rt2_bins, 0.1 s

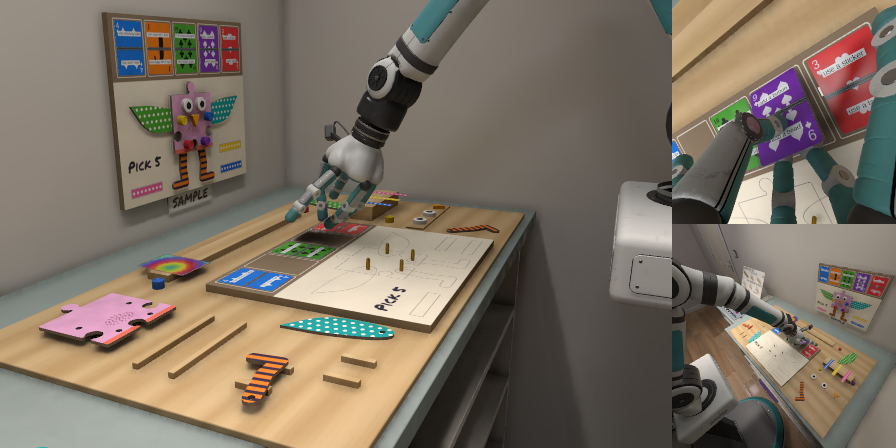R 619 -36 62, 43 7 -90, -90 -7 -43, 2, tips 0 -9 147, 101 -33 138, 7 6 147, -6 6 150, -101 -33 138. Base. Camera 171 903 336, 40 -88 -27, -91 -42 0

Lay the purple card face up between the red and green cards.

0 129 128 128 128 128 128 255 128 127 128 128 128 128 129 129 128 127 129 129 128 128 128 128 128 128
